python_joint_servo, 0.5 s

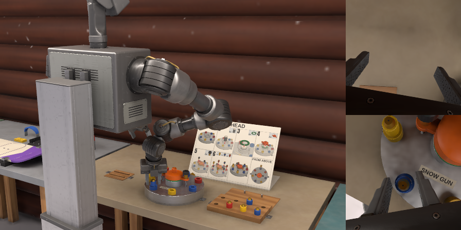R joints 63 8 -121 116 -49 -60 -43, 317 -14 80, 30 30 -91, 70 -71 0, 40. L joints 83 39 -114 109 -51 -40 -28, 548 261 174, 47 0 -88, 0 -100 0, 110. Torso joints 925. Base. Camera -961 -1136 788, 76 60 -23, 62 -79 -1
right.servo_j([1.100, 0.142, -2.108, 2.033, -0.857, -1.051, -0.744])
right.gripper.move(0.040)
left.servo_j([1.440, 0.677, -1.991, 1.897, -0.892, -0.695, -0.491])
left.gripper.move(0.110)
torso.move(0.925)
base.move(0.000, 0.000, 0.000)

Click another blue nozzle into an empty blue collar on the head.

right.servo_j([1.180, 0.120, -2.061, 2.157, -1.167, -1.041, -0.344])
left.servo_j([1.440, 0.676, -1.991, 1.897, -0.893, -0.696, -0.489])
